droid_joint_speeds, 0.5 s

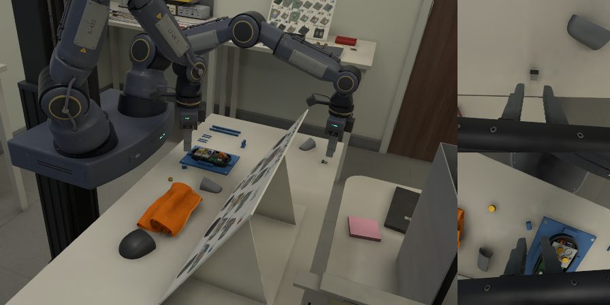R joints -39 34 -1 124 -25 38 34, 303 -20 874, 0 0 -100, -45 89 0, 20. L joints -7 70 -19 38 -3 73 -2, 677 198 847, 0 0 -100, 6 100 0, 26. Torso joints 489. Base. Camera 725 -910 1413, -28 83 -49, 93 36 7

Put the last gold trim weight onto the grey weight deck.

[0.07, -0.16, -0.38, 0.33, -0.04, -0.28, 0.47, 0.79, 0.00, 0.00, 0.00, -0.01, 0.00, 0.00, 0.00, 0.76, 0.000, 0.000, 0.000, 0.000]
